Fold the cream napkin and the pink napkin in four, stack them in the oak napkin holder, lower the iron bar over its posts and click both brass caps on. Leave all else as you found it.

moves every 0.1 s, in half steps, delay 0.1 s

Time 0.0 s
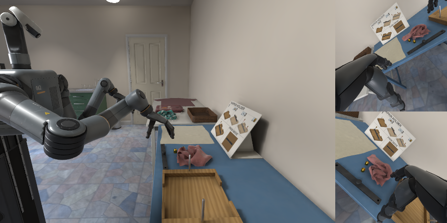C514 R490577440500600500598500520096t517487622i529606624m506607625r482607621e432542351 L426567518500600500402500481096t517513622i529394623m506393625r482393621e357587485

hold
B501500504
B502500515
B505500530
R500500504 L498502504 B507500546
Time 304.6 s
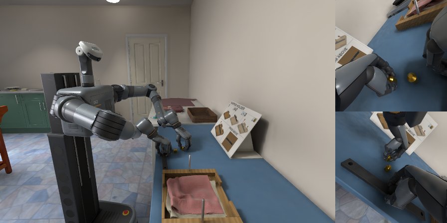C514 R494619467500600500600500508021t517529623i525566624m506566624r487540564e452543380 L526619486500600500417500556013t517469623i525439624m506439625r487445621e465537575

Rr500500497
Rm500490496r500500497
Rr500500497 Li500507498m500507497
hold
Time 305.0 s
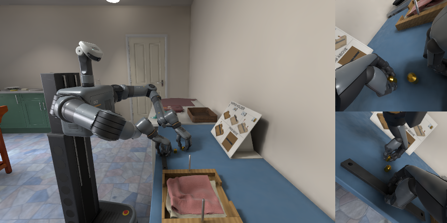C514 R494619467500600500600500508020t517528623i525565624m506565624r487540561e452543380 L526619486500600500417500556013t517469623i525439624m506439625r487445621e465537575

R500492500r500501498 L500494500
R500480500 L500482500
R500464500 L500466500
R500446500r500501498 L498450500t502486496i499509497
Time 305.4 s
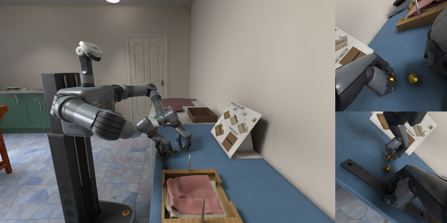C514 R494618467500600500600500508020t517528623i525565624m506565624r487541558e451542379 L526617486500600500417500556013t517469623i525439624m506439625r487445621e465537575

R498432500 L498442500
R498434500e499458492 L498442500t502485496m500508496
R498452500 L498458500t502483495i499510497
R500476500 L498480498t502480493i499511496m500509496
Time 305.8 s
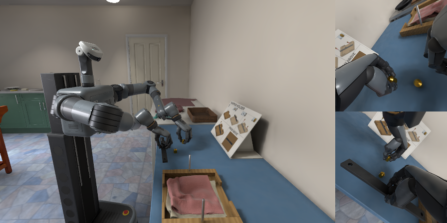C514 R494605467500600500600500508020t517528623i525565624m506565624r487542556e451535378 L526605486500600500417500556013t516469623i525440624m506440624r487445621e464531577

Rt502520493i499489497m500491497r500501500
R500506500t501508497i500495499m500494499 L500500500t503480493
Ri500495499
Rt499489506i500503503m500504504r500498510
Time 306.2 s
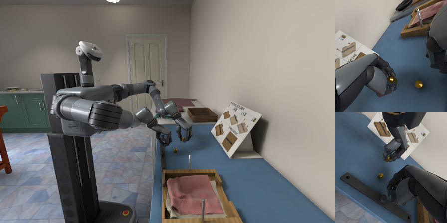C514 R494603467500600500600500508000t518545618i524556622m506554621r486543556e451534378 L525604486500600500417500556012t516469623i525440624m506440624r487445621e463529577

Rt500493503i500503501m500504502r500498509
Rt499491504i500503502m500505503r500498509
Rr500500503
Rt499491501i501506500m500507501
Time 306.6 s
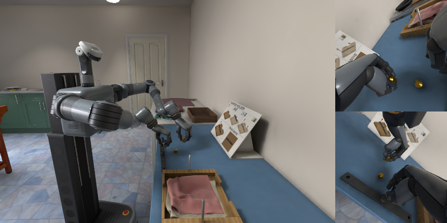C514 R494603467500600500600500508005t517537622i525559624m506559624r487540566e451534378 L525604487500600500417500556012t516469623i525440624m506440624r487445621e463529577

R500498500t500487501i501511500m500512501
R500496500t500483500i502516500m500516500
hold
R500498500t500492500
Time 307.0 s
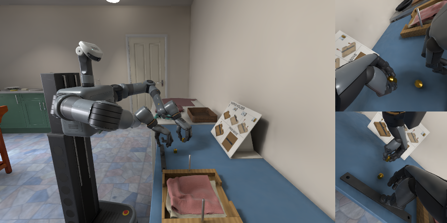C514 R494603467500600500600500508033t517522624i526572625m506572625r487540566e451534378 L525604487500600500417500556012t516469623i525440624m506440624r487445621e463529577

R500498500
R500496500i500501500
hold
R498506498
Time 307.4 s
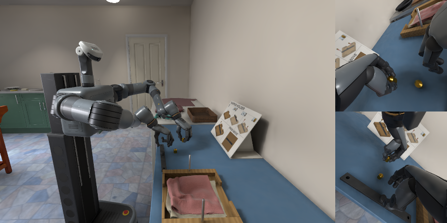C514 R494603467500600500600500508043t517517624i526576625m506576624r487540566e451533378 L525604486500600500417500556012t516469623i525440624m506440624r487445621e463529577

R495520495
R495532493
R495536495
R497536496
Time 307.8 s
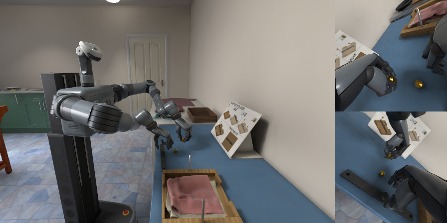C514 R493607466500600500600500508043t517517624i526576625m506576624r487540566e450536377 L525604486500600500417500556012t516469623i525440624m506440624r487445621e463529577

R500534498
R500530500
R500530500e503510506
R500530500
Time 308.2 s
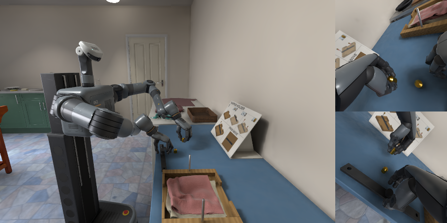C514 R493614466500600500600500508043t517517624i526576625m506576624r487540566e450540378 L525604486500600500417500556012t516469623i525440624m506440624r487445621e463529577

R500528500
R498522500
hold
R500506498
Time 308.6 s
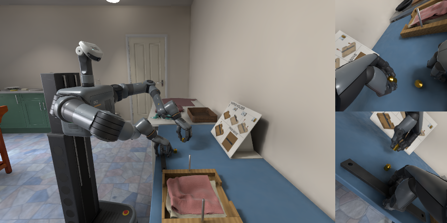C514 R493619466500600500600500509043t516516623i526576625m506576624r487540566e451543379 L525604486500600500417500556012t516469623i525440624m506440624r487445621e463529577

hold
hold
Rt500506500i499494500m500495500
Rt500512500i499489500m500489500
Ri499488500m500488500
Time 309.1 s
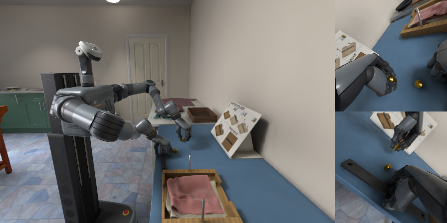C514 R493619466500600500600500509040t516517624i526574625m506574625r487540566e451543379 L525604486500600500417500556012t516469623i525440624m506440624r487445621e463529577

Rt501513500i499487500m500488500
Rt501513500i500497500m500498500
Rt501505499i500497499m500498499
R500508498t502515495i500494497m500495497r500500498
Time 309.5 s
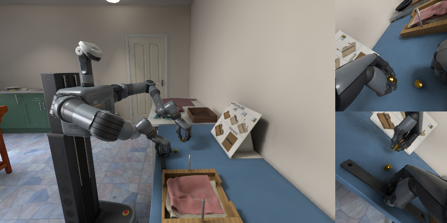C514 R493619466500600500600500509023t516525625i525564625m506565625r487540566e451543379 L525604487500600500417500556012t516469623i525440624m506440624r487445621e463529577

Rt503523492i499488496m500489495r500500497
Rt503525492i499488496m500489495
Rt503526491i499486495m500488495r500500497
Ri499487496r500500497 Lt504481494
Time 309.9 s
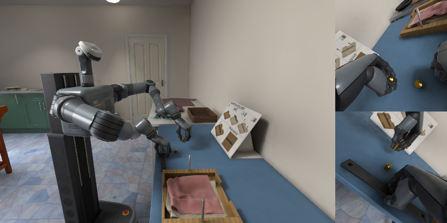C514 R493619466500600500600500509020t516526623i525563624m506563624r487540564e451543379 L525604486500600500417500556012t516469623i525440624m506440624r487445621e463529577

hold
Rr500500497
R502500498
R502490498
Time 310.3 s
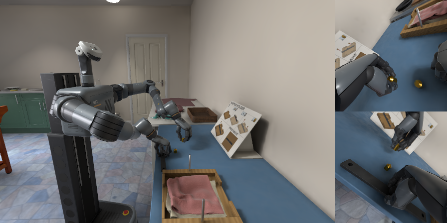C514 R493619466500600500600500509020t516526623i525563624m506563624r487541560e451543379 L525604487500600500417500556013t517469623i525440624m506440624r487445621e463529577

R502472498i499487496r500501498
R502448500
R498436502
R498432502i499486495r500501498e497454492
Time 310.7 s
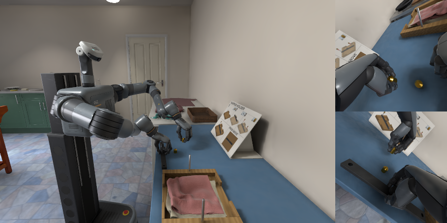C514 R494613466500600500600500508020t516527623i525563625m506564624r487541558e450541378 L526604486500600500417500556013t517469623i525440624m506440624r487445621e463529577

R498446500
R500470500
hold
hold
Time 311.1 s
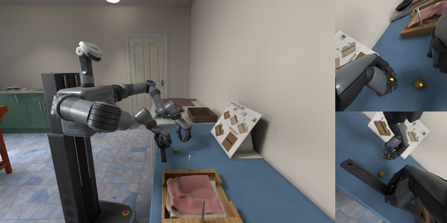C514 R493605466500600500600500508020t516527623i525563625m506563624r486542556e450534377 L526604487500600500417500556013t517469623i525440624m506440624r487445621e463530577

hold
R502468500 L500486500500498500500
R506438499 L502474502
R508416497 L504464501500496500500
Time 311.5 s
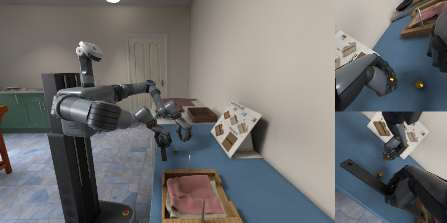C514 R494601466500600500600500508020t516527623i525563625m506564624r486542556e450533376 L526602486500600500417500556013t517469623i525440624m506440624r487445621e463529577

R508412490e486450488 L502462500500494500500
R518420473e476450480 L502460498500490500500
R525434455500502500500e466460469 L503460493500488500500
R527454436e456474459 L502470489500488500500
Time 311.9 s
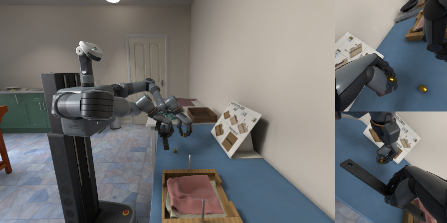C514 R497585462500600500600500508020t516527623i525563625m506563624r486542556e447524373 L527594486500600500414500551013t517469623i525440624m506440624r487445621e463526577

R530466426e452482456 L501478484500488500500
R528478418500502498500e448486456 L501484484500490500500
R526482416 L501486484502492498500
R526486416498502500500 L501488482502492498500
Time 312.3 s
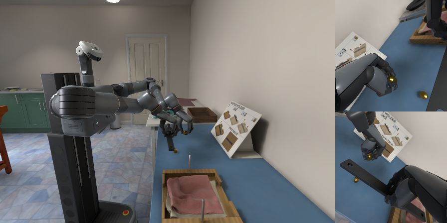C514 R503579446501600500600499507020t516527623i525563625m506564624r486542556e436520364 L527590483499600500410500544013t517469623i525440624m506440624r487445621e464524575

R526486418 L500488480500490500500
R528490418500502500500 L502490479498490500500
R530492418500502498500 L502490479500490500500
R530494418500502498500 L500488476500490500500
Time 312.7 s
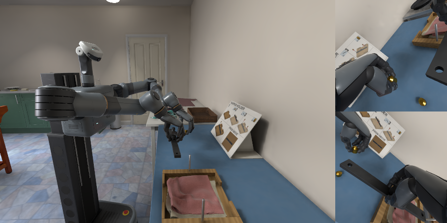C514 R509577428500600500600500506020t515527623i525563625m506564624r486542556e426519358 L528588479500600500407500537013t517469623i525440624m506440624r487445621e467525572

R531494420e469492487 L499486472500488500500
R535494421e476490492 L498486466500486500500t502480493
R537496422500502498500 L497486460500486500500
R539500422t505525492r500501500 L494488456500486500500
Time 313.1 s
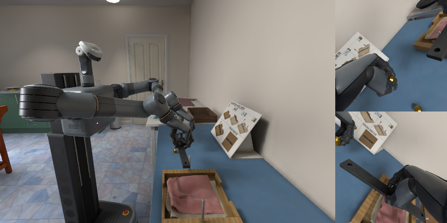C514 R516577410501600500600499505020t515527623i525563625m506564624r486542556e419518355 L528585472500600500404500528013t517469623i525440624m506440624r487445621e471525566

R539502422 L494488452500486498500e525496455
R539502422498502500500 L491488449500486498500e525494447
R538504426 L491490447500486500500e525496443
R534504437500502498500 L491490451500486500500
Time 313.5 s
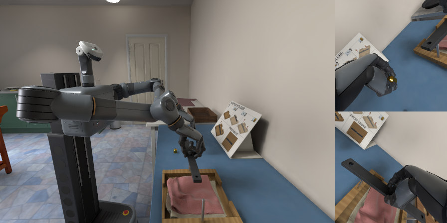C514 R525579393501600500600499504020t517526623i525563625m506563624r486543556e418519354 L527583462500600500402500518013t516469623i525440624m506440624r487445621e477524556

R528504450 L493492461500490500500
R516498473 L494494479
hold
L496498503
